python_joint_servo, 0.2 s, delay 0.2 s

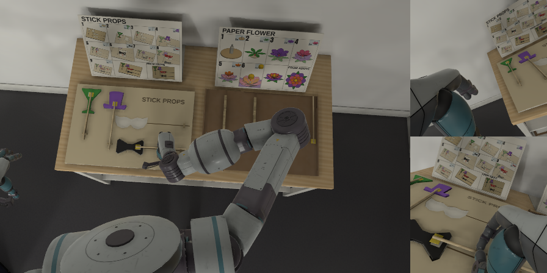R joints 98 42 -117 136 15 -80 130, 492 -31 32, 6 29 -96, 98 -22 -1, 0, tips 24 47 133, 27 67 136, 9 54 86. L joints 67 123 -59 144 69 -35 44, 403 465 271, 0 0 -100, -100 0 0, 119, tips 21 14 152, 30 -130 154, 6 -130 154. Torso joints 482. Base. Camera 162 -167 1504, 23 -4 -97, -13 -99 1
right.servo_j([1.715, 0.732, -2.038, 2.381, 0.254, -1.393, 2.265])
right.gripper.move(0.000)
right.move_thumb(0.024, 0.047, 0.133)
right.move_index(0.027, 0.067, 0.136)
right.move_middle(0.009, 0.054, 0.086)
left.servo_j([1.165, 2.153, -1.031, 2.508, 1.208, -0.604, 0.768])
left.gripper.move(0.119)
left.move_thumb(0.021, 0.014, 0.152)
left.move_index(0.030, -0.130, 0.154)
left.move_middle(0.006, -0.130, 0.154)
torso.move(0.482)
base.move(0.000, 0.000, 0.000)

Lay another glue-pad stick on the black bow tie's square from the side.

right.servo_j([1.695, 0.742, -2.034, 2.377, 0.238, -1.387, 2.288])
right.move_thumb(0.024, 0.048, 0.133)
right.move_index(0.027, 0.064, 0.134)
left.servo_j([1.165, 2.153, -1.031, 2.508, 1.209, -0.604, 0.767])
